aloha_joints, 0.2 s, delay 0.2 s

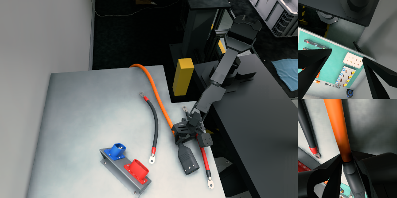R joints 43 17 107 -10 28 -47, 429 -150 23, 40 26 -88, -90 -7 -43, 20. L joints 0 -19 89 -1 110 2, 301 470 300, 0 1 -100, -3 100 1, 66. Camera 651 110 835, -16 -53 -84, -97 25 2
[0.006, -0.333, 1.560, -0.011, 1.915, 0.027, 1.00, 0.746, 0.293, 1.872, -0.166, 0.491, -0.829, 0.30]

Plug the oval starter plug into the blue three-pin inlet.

[0.006, -0.333, 1.560, -0.011, 1.915, 0.027, 1.00, 0.744, 0.296, 1.874, -0.157, 0.486, -0.835, 0.22]
